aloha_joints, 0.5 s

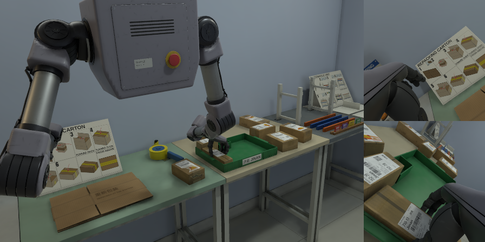R joints -2 16 68 -23 -68 99, 356 -508 884, 0 0 -100, 1 -100 0, 51, tips 15 11 125, 23 76 125, 5 77 125, -13 77 122, -33 70 109. L joints -41 24 137 -4 -41 27, 329 320 1121, 31 0 -95, -95 0 -31, 96, tips 15 12 123, 26 -105 124, 5 -106 125, -16 -106 122, -40 -102 103. Torso joints 698. Base. Camera -806 319 1548, 84 -45 -32, -49 -87 -6
[-0.722, 0.417, 2.393, -0.070, -0.722, 0.466, 1.00, 0.015, 0.012, 0.123, 0.026, -0.105, 0.124, 0.005, -0.106, 0.125, -0.016, -0.106, 0.122, -0.040, -0.102, 0.103, -0.037, 0.274, 1.195, -0.404, -1.184, 1.729, 0.53, 0.015, 0.011, 0.125, 0.023, 0.076, 0.125, 0.005, 0.077, 0.125, -0.013, 0.077, 0.122, -0.033, 0.070, 0.109, 0.698, 0.000, 0.000, 0.000]

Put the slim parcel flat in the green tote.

[-0.722, 0.418, 2.393, -0.070, -0.722, 0.467, 1.00, 0.015, 0.012, 0.123, 0.026, -0.105, 0.124, 0.005, -0.106, 0.125, -0.016, -0.106, 0.122, -0.040, -0.102, 0.103, -0.036, 0.273, 1.190, -0.405, -1.181, 1.730, 0.58, 0.015, 0.008, 0.124, 0.023, 0.080, 0.125, 0.005, 0.080, 0.125, -0.014, 0.080, 0.122, -0.033, 0.073, 0.109, 0.698, 0.000, 0.000, 0.000]
